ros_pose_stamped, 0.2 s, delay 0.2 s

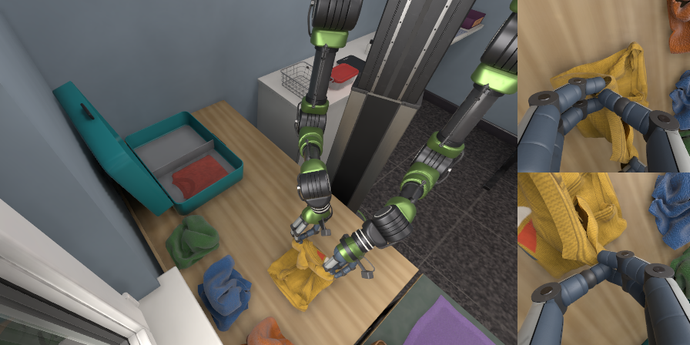R 485 -79 140, 38 -17 -91, 59 -71 38, 0, tips 0 0 139, 12 2 143, -12 7 145. L 540 50 140, 25 -11 -96, 66 -71 25, 0, tips 0 3 139, 12 -7 144, -12 -5 144. Base. Camera 909 -42 942, -58 -27 -77, -46 89 3
right_pose: {position: {x: 0.4848, y: -0.0789, z: 0.1397}, orientation: {x: 0.913, y: 0.349, z: 0.148, w: 0.151}}
right_gripper: {position: 0.0000}
right_thumb: {thumb_x: 0.0000, thumb_y: 0.0000, thumb_z: 0.1389}
right_index: {index_x: 0.0115, index_y: 0.0021, index_z: 0.1428}
right_middle: {middle_x: -0.0115, middle_y: 0.0074, middle_z: 0.1449}
left_pose: {position: {x: 0.5398, y: 0.0499, z: 0.1398}, orientation: {x: 0.921, y: 0.366, z: 0.095, w: 0.097}}
left_gripper: {position: 0.0000}
left_thumb: {thumb_x: 0.0000, thumb_y: 0.0029, thumb_z: 0.1394}
left_index: {index_x: 0.0115, index_y: -0.0071, index_z: 0.1442}
left_middle: {middle_x: -0.0115, middle_y: -0.0054, middle_z: 0.1441}
base: {forward: 0.0000, left: 0.0000, turn_left: 0.000}

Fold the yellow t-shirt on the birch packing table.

right_pose: {position: {x: 0.5330, y: -0.1008, z: 0.0986}, orientation: {x: 0.934, y: 0.343, z: 0.070, w: 0.069}}
right_thumb: {thumb_x: 0.0000, thumb_y: 0.0176, thumb_z: 0.1276}
right_index: {index_x: 0.0115, index_y: -0.0132, index_z: 0.1345}
right_middle: {middle_x: -0.0115, middle_y: -0.0143, middle_z: 0.1329}
left_pose: {position: {x: 0.5891, y: 0.0277, z: 0.0990}, orientation: {x: 0.922, y: 0.382, z: 0.045, w: 0.048}}
left_thumb: {thumb_x: 0.0000, thumb_y: -0.0156, thumb_z: 0.1281}
left_index: {index_x: 0.0115, index_y: 0.0128, index_z: 0.1338}
left_middle: {middle_x: -0.0115, middle_y: 0.0121, middle_z: 0.1337}
base: {forward: 0.0001, left: 0.0000, turn_left: 0.000}
